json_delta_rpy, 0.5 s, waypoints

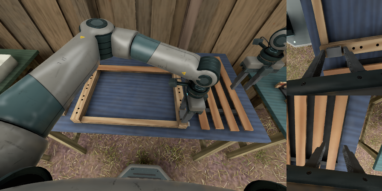R 560 -459 86, 1 0 -100, 0 -100 0, 55. L 409 -168 58, 0 0 -100, 100 -1 0, 58. Base. Head 3 54. Camera 129 0 574, 59 3 -81, 5 -100 0

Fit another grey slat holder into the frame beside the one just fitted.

{"right": {"position": {"x": 0.0, "y": -0.1, "z": -0.6}}, "left": {"position": {"x": 0.7, "y": 3.9, "z": 17.8}, "rotation": {"roll": 0.0, "pitch": 0.1, "yaw": 1.0}}, "base": {"forward": -0.1, "left": 0.0, "turn_left": 0.0}}
